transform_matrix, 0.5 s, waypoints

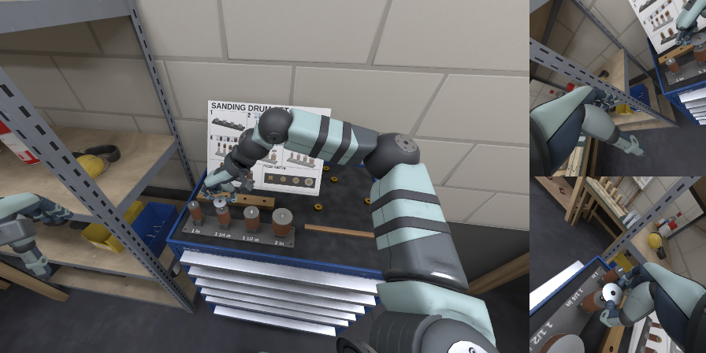R 500 -60 128, -8 4 -100, 53 85 -1, 19, tips 14 17 91, 14 59 92, 5 38 54, -8 35 48. L 398 199 272, 1 -1 -100, -100 0 -1, 81, tips 13 10 103, 18 -89 104, 3 -89 105, -11 -90 102. Base. Camera 130 -32 549, 67 -29 -68, -39 -92 0
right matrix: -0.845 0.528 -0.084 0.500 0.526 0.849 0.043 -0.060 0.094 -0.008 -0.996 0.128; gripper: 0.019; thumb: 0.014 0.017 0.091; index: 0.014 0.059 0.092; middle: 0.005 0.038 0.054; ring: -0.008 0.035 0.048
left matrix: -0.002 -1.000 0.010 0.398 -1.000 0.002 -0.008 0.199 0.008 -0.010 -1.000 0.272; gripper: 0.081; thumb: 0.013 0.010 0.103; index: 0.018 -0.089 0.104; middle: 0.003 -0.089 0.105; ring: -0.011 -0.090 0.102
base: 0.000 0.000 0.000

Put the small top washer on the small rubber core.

right matrix: -0.837 0.527 -0.148 0.497 0.520 0.850 0.087 -0.061 0.172 -0.004 -0.985 0.103; gripper: 0.004; thumb: 0.013 0.019 0.090; index: 0.015 0.055 0.090; ring: -0.008 0.035 0.049
left matrix: 0.000 -1.000 -0.002 0.399 -1.000 0.000 0.000 0.198 0.000 0.002 -1.000 0.272
